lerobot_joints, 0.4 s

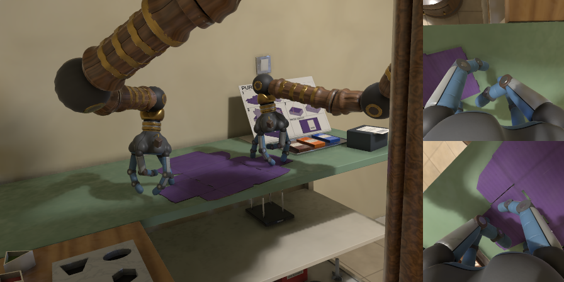R joints 17 38 -44 73 29 -112 14, 705 -153 875, -19 -4 -98, 96 20 -20, 83, tips 0 34 122, 27 0 179, 0 137 162, -27 0 179. L joints 47 65 -97 82 63 -98 -9, 672 353 892, -21 24 -95, -63 70 32, 85, tips 0 -35 122, 28 0 179, 2 -139 161, -28 0 179. Torso joints 464. Base. Camera -370 563 1299, 89 -38 -25, -41 -91 -9
{"right_j1.pos": 17.3, "right_j2.pos": 38.2, "right_j3.pos": -43.9, "right_j4.pos": 73.4, "right_j5.pos": 28.8, "right_j6.pos": -112.4, "right_j7.pos": 14.3, "right_grip.pos": 43, "right_thumb_x.pos": 0.0, "right_thumb_y.pos": 34.0, "right_thumb_z.pos": 121.7, "right_index_x.pos": 27.4, "right_index_y.pos": 0.0, "right_index_z.pos": 179.0, "right_middle_x.pos": 0.4, "right_middle_y.pos": 137.1, "right_middle_z.pos": 162.1, "right_ring_x.pos": -27.4, "right_ring_y.pos": 0.0, "right_ring_z.pos": 179.0, "left_j1.pos": 46.7, "left_j2.pos": 65.5, "left_j3.pos": -97.3, "left_j4.pos": 81.8, "left_j5.pos": 62.8, "left_j6.pos": -98.3, "left_j7.pos": -9.1, "left_grip.pos": 43, "left_thumb_x.pos": 0.0, "left_thumb_y.pos": -34.8, "left_thumb_z.pos": 121.8, "left_index_x.pos": 27.6, "left_index_y.pos": 0.0, "left_index_z.pos": 178.9, "left_middle_x.pos": 2.1, "left_middle_y.pos": -139.3, "left_middle_z.pos": 160.9, "left_ring_x.pos": -27.6, "left_ring_y.pos": 0.0, "left_ring_z.pos": 178.9, "t1.pos": 464.1, "forward.pos": 0.0, "left.pos": 0.0, "turn_left.pos": 0.0}

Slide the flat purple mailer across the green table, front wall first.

{"right_j1.pos": 26.6, "right_j2.pos": 34.3, "right_j3.pos": -54.8, "right_j4.pos": 84.7, "right_j5.pos": 33.6, "right_j6.pos": -116.0, "right_j7.pos": 24.4, "right_grip.pos": 46, "right_thumb_x.pos": 0.0, "right_thumb_y.pos": 33.5, "right_thumb_z.pos": 120.9, "right_index_x.pos": 27.1, "right_index_y.pos": 0.0, "right_index_z.pos": 178.6, "right_middle_x.pos": 0.1, "right_middle_y.pos": 143.0, "right_middle_z.pos": 159.0, "right_ring_x.pos": -27.1, "right_ring_y.pos": 0.0, "right_ring_z.pos": 178.6, "left_j1.pos": 49.0, "left_j2.pos": 65.6, "left_j3.pos": -99.7, "left_j4.pos": 86.4, "left_j5.pos": 62.0, "left_j6.pos": -99.2, "left_j7.pos": -11.1, "left_grip.pos": 45, "left_thumb_x.pos": 0.0, "left_thumb_y.pos": -34.7, "left_thumb_z.pos": 121.8, "left_index_x.pos": 27.7, "left_index_y.pos": 0.0, "left_index_z.pos": 178.7, "left_middle_x.pos": -1.9, "left_middle_y.pos": -142.5, "left_middle_z.pos": 159.3, "left_ring_x.pos": -27.7, "left_ring_y.pos": 0.0, "left_ring_z.pos": 178.7, "t1.pos": 463.3, "forward.pos": -0.1, "left.pos": 0.2, "turn_left.pos": 0.0}
